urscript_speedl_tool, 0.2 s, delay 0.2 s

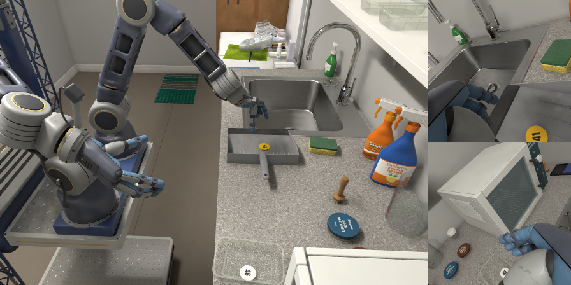R -117 359 414, 81 32 48, 36 37 -86, 81, tips 13 -10 103, 18 89 104, 3 90 105, -11 90 102. L 157 585 881, 27 94 -20, -60 0 -80, 57, tips 13 7 104, 13 -87 104, 5 -37 62, -8 -34 55. Camera 702, 0 61 80, 100 0 0

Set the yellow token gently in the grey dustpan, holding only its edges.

speedl(in_tool([0.000, 0.000, 0.000, 0.00, 0.00, 0.00]), a=5) # right
rq_move(0) # right
set_thumb([0.000, 0.000, 0.000]) # right
set_index([0.000, 0.000, 0.000]) # right
set_middle([0.000, 0.000, 0.000]) # right
set_ring([0.000, 0.000, 0.000]) # right
speedl(in_tool([-0.032, 0.040, -0.049, 0.00, 0.00, 0.00]), a=5) # left
rq_move(64) # left
set_thumb([0.000, 0.000, 0.000]) # left
set_index([0.000, 0.000, 0.000]) # left
set_middle([0.000, 0.000, 0.000]) # left
set_ring([0.000, 0.000, 0.000]) # left
